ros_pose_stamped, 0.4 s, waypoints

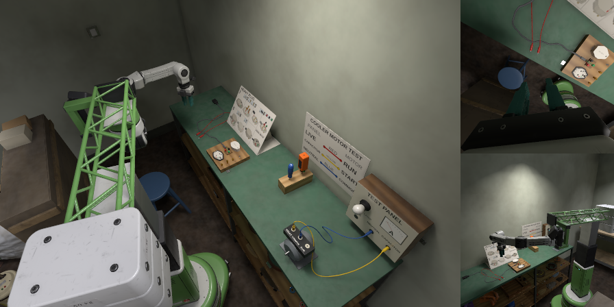R 803 -278 317, -4 3 -100, -57 -82 0, 35. Base. Camera -691 -313 1336, 69 -8 -72, -23 -97 -10
pose: {position: {x: 0.8030, y: -0.2780, z: 0.3170}, orientation: {x: -0.955, y: 0.297, z: 0.023, w: 0.007}}
gripper: {position: 0.0349}
base: {forward: 0.0000, left: 0.0000, turn_left: 0.000}

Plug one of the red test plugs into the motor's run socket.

pose: {position: {x: 0.8108, y: -0.2989, z: 0.1756}, orientation: {x: -0.956, y: 0.292, z: 0.026, w: 0.008}}
base: {forward: -0.0002, left: 0.0000, turn_left: 0.000}
